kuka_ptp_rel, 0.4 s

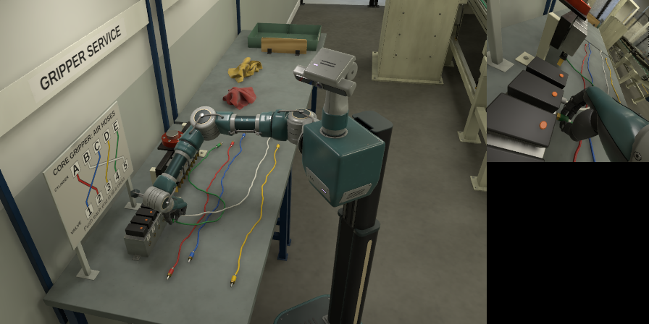R joints 87 42 -115 78 -95 99 -5, 518 -324 49, 6 -6 -100, -72 -69 0, 8, tips 15 35 124, 23 58 126, 6 58 125, -10 43 56, -22 41 51. Torso joints 761. Base. Camera 723 897 1164, -31 -75 -58, -91 41 -4

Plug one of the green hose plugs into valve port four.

PTP_REL {A1 -0.23, A2 -0.77, A3 0.04, A4 -2.26, A5 -0.32, A6 -0.28, A7 -0.72}
GRIP(0.0)
